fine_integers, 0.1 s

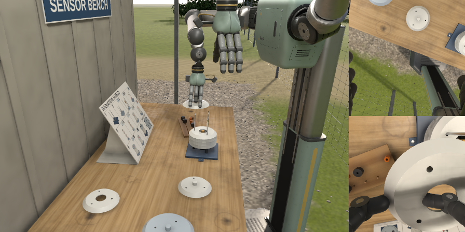R 416 -116 207, 3 9 -99, 29 95 10, 36, tips 0 -29 130, 23 95 136, 0 24 131, -23 94 136. L 449 353 496, 0 0 -100, 0 -100 0, 126, tips 0 76 145, 23 -74 147, 0 -74 147, -23 -74 147. Base. Camera 719 1159 660, -14 -92 -38, -99 15 0
41607,-11554,20667,4565,30838,1540,3568,0,-2926,12977,2303,9511,13565,0,2412,13101,-2303,9351,13582,44855,35258,49606,31378,-19,-24,12610,0,7573,14487,2303,-7402,14656,0,-7403,14656,-2303,-7403,14656,0,0,0

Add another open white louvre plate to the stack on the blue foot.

40842,-6074,21600,93,31327,1568,2107,0,-1630,12380,2303,8829,14049,0,1011,12449,-2303,8746,13960,44830,35276,49598,31370,-18,-17,12610,0,7573,14486,2303,-7402,14656,0,-7402,14656,-2303,-7403,14656,-12,-17,0
